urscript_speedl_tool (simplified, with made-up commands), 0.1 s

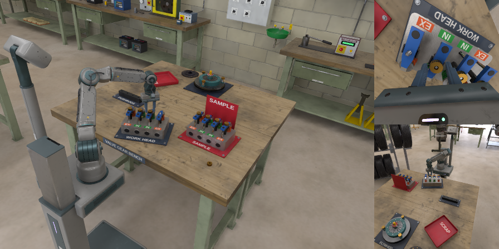R -179 918 1539, 0 100 -1, -92 -1 -39, 39. Base. Camera 2050, 3 55 83, 100 -6 0

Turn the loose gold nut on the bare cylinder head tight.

speedl(in_tool([0.001, -0.005, -0.002, 0.03, 0.05, -2.05]), a=5)
rq_move(164)
set_base([0.000, 0.000, 0.00])
